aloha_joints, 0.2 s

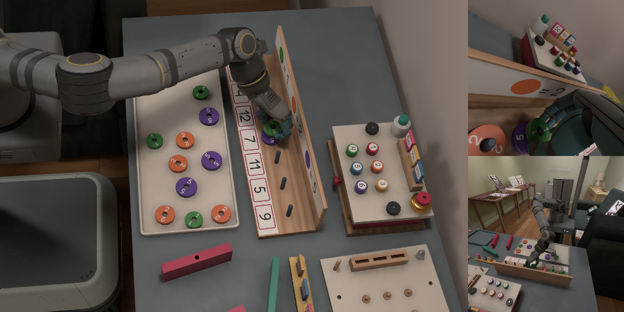R joints -139 -70 -113 84 74 -69 -86, 614 -66 59, 0 0 -100, 70 -72 0, 29, tips 13 19 104, 17 61 105, 3 60 105. Torso joints 496. Base. Camera 385 -813 1226, 10 50 -86, 99 -10 6
[-2.418, -1.220, -1.968, 1.465, 1.298, -1.206, -1.499, 0.37, 0.013, 0.019, 0.104, 0.017, 0.061, 0.105, 0.003, 0.060, 0.105, 0.496, 0.000, 0.000, 0.000]

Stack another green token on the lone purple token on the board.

[-2.428, -1.251, -1.994, 1.460, 1.266, -1.187, -1.474, 0.18, 0.013, 0.026, 0.103, 0.017, 0.055, 0.104, 0.003, 0.059, 0.104, 0.496, 0.000, 0.000, 0.000]
